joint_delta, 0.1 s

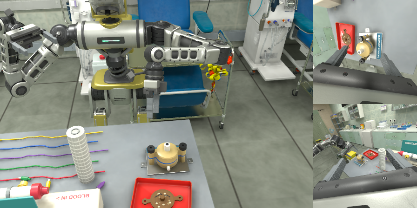R joints 35 41 35 140 -80 89 9, 326 -223 399, 65 75 -13, 75 -66 1, 110. L joints 88 50 -74 119 -108 89 -38, 468 171 191, 46 -6 -88, -85 23 -46, 90. Torso joints 435. Camera 1296 166 867, -79 2 -61, 3 100 -2

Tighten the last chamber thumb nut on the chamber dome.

done
